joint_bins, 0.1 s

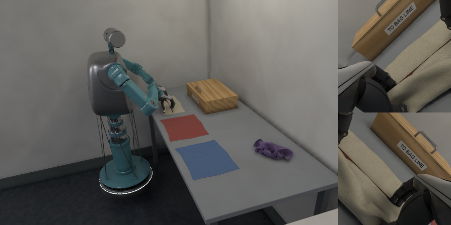R joints 42 31 -69 120 10 -90 71, 416 -90 26, -2 0 -100, 100 2 -2, 45, tips 16 16 124, 21 75 125, 4 76 125. L joints 57 34 -86 120 17 -87 86, 418 99 23, -3 0 -100, -100 -1 3, 21, tips 15 -28 124, 21 -63 125, 4 -65 125. Torso joints 310. Base. Camera -16 -2028 963, 20 87 -44, 96 -26 -8

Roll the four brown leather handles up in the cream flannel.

128 128 128 128 128 128 128 77 128 128 128 128 128 128 128 128 128 128 128 128 128 128 128 128 56 128 128 128 128 128 128 128 128 128 128 128 128 128
